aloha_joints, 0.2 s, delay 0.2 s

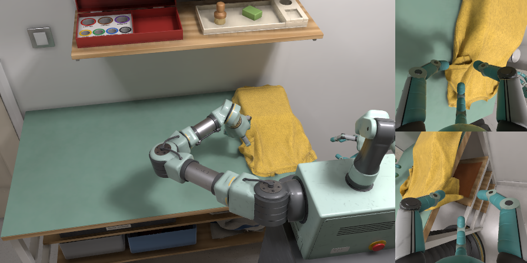R joints 89 69 -126 114 35 0 -164, 492 -240 798, 54 64 -55, -5 -62 -78, 70, tips 0 -43 147, 37 22 146, -37 21 147. L joints 73 49 -74 112 -130 79 -7, 541 153 864, 35 -38 -85, 59 -62 52, 54, tips 0 35 146, 30 -18 147, -31 -18 146. Torso joints 284. Base. Camera -551 503 1993, 70 -11 -70, -14 -99 1
[1.265, 0.849, -1.284, 1.955, -2.267, 1.372, -0.115, 0.38, 0.000, 0.035, 0.146, 0.030, -0.018, 0.147, -0.031, -0.018, 0.146, 1.549, 1.203, -2.191, 1.988, 0.619, -0.006, -2.856, 0.49, 0.000, -0.043, 0.147, 0.037, 0.022, 0.146, -0.037, 0.021, 0.147, 0.284, 0.000, 0.000, 0.000]

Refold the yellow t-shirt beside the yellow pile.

[1.266, 0.843, -1.292, 1.937, -2.261, 1.373, -0.137, 0.39, 0.000, 0.035, 0.147, 0.030, -0.018, 0.147, -0.031, -0.018, 0.147, 1.470, 1.205, -2.129, 1.967, 0.582, 0.013, -2.885, 0.50, 0.000, -0.043, 0.147, 0.038, 0.022, 0.146, -0.037, 0.022, 0.146, 0.284, 0.000, 0.000, 0.000]
